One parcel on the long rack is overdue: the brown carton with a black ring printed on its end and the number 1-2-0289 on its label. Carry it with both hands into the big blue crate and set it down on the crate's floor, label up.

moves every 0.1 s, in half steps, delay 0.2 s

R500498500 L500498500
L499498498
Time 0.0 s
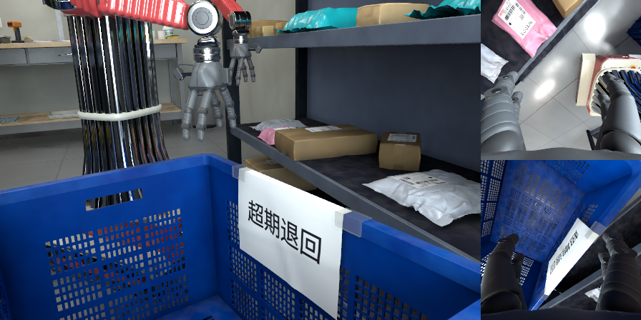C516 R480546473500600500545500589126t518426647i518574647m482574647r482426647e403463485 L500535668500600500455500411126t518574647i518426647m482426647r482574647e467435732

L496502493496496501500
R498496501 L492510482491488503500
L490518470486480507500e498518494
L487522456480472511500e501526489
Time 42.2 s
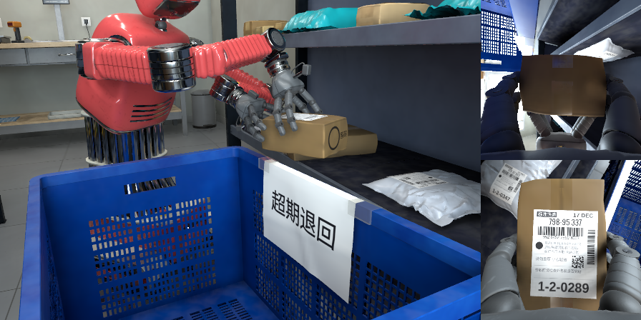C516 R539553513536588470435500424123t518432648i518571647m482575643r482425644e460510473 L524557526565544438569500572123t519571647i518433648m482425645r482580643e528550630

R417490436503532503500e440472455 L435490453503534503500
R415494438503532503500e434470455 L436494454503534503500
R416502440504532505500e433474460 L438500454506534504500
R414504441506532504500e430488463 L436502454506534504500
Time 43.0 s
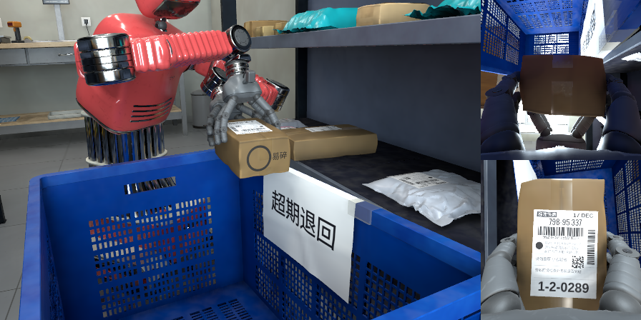C516 R500554484513592463406500467123t518432648i518571647m482575643r482426644e432505454 L493557504523551417596501527123t518571647i518433648m482425646r482580643e528544617

R414534458511534502500e415516481 L440528466511536502500
R418538465513534502500e414514485 L443530471511536502500
R423544472513532502500 L447536476515534501500
R425548477515532501500 L451540481517534500500
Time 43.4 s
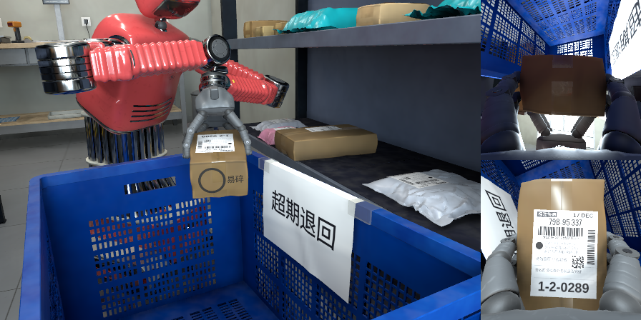C516 R481562474502595468400500493123t518432648i518571646m482576643r482426644e413508449 L479563495500558418600501501123t518572647i518433648m482425646r482580643e527540610

R430558486516532499500 L455548486517534500500
R439562494516532499500 L463552492516534499500
R446566502518532498500i500484504r500515505 L470556500518534496500
R452572508520530495500 L476558504520532495500
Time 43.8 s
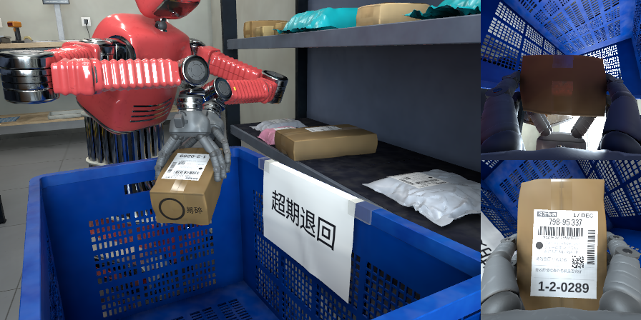C516 R465574471496598480402500518123t518432648i518571646m482576643r482426644e395511447 L469573491481567428597503476123t518572647i518433648m482425646r482580643e525536603

R461576516519530493500 L482562510521530493500
R468578524518530492500 L489566517520530491500
R478582529520528491500 L496568520520530491500
R485586535521528488500 L502572525521530488500
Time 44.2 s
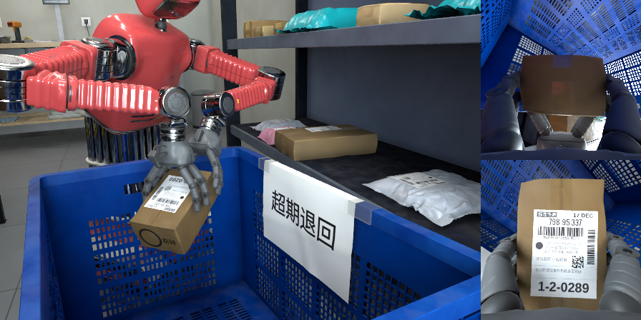C516 R456591474497600495409499541123t518432648i518571646m482576643r482426644e383514449 L464587493468577444589504455123t518572647i518433648m482426646r482580643e523532597

R492588539519528487500 L507572527521530487500
R497590541519528487500 L512574530521530487500
R504592543520528485500 L519576530520530485500
R511592543519528483500 L521576529519528483500
